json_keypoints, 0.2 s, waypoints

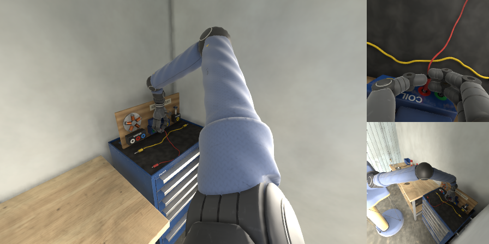R 646 -864 52, 0 -1 -100, 4 100 -1, 1, tips 0 -13 158, 15 10 160, -15 11 161. Base. Head -64 27. Camera 95 -92 602, 39 -80 -46, -90 -44 0
{"arm": {"points": [646.2, -863.7, 172.4, 645.6, -874.9, 52.5, 646.5, -853.9, 52.4], "thumb": [0.0, -13.1, 158.3], "index": [15.2, 9.8, 159.9], "middle": [-15.2, 11.0, 160.6]}, "base": [0.0, 0.0, 0.000], "head": [-1.113, 0.470]}

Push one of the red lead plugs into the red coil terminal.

{"arm": {"points": [656.3, -866.1, 173.8, 656.1, -876.8, 53.9, 657.0, -856.9, 53.7], "thumb": [0.0, 3.9, 146.8], "index": [15.2, -4.2, 151.4], "middle": [-15.2, -4.5, 151.1]}, "base": [-0.1, 0.0, 0.000]}
